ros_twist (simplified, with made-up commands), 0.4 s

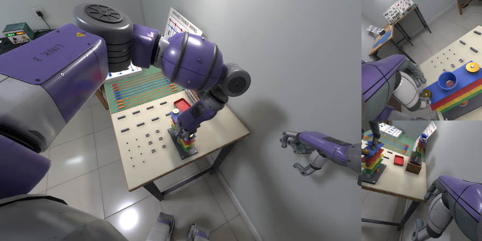R 327 -248 202, -7 16 -98, 91 42 0, 30, tips 16 16 107, 16 78 108, 6 44 74, -10 40 66. L 346 61 185, 1 0 -100, 67 -74 0, 32, tips 15 -23 124, 24 -70 125, 6 -70 125, -10 -41 64. Base. Camera 94 19 604, 56 16 -82, 27 -96 0

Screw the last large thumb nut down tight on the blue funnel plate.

right_twist: {linear: {x: 0.000, y: 0.000, z: 0.000}, angular: {x: 0.00, y: 0.00, z: 0.00}}
right_gripper: {position: 0.030}
right_thumb: {thumb_x: 0.000, thumb_y: 0.000, thumb_z: 0.000}
right_index: {index_x: 0.000, index_y: 0.000, index_z: 0.000}
right_middle: {middle_x: 0.000, middle_y: 0.000, middle_z: 0.000}
right_ring: {ring_x: 0.000, ring_y: 0.000, ring_z: 0.000}
left_twist: {linear: {x: 0.003, y: 0.102, z: 0.024}, angular: {x: 0.07, y: -0.04, z: 1.34}}
left_gripper: {position: 0.032}
left_thumb: {thumb_x: 0.000, thumb_y: 0.000, thumb_z: 0.000}
left_index: {index_x: 0.000, index_y: 0.000, index_z: 0.000}
left_middle: {middle_x: 0.000, middle_y: 0.000, middle_z: 0.000}
left_ring: {ring_x: 0.000, ring_y: 0.000, ring_z: 0.000}
cmd_vel: {linear: {x: 0.000, y: 0.000}, angular: {z: 0.000}}
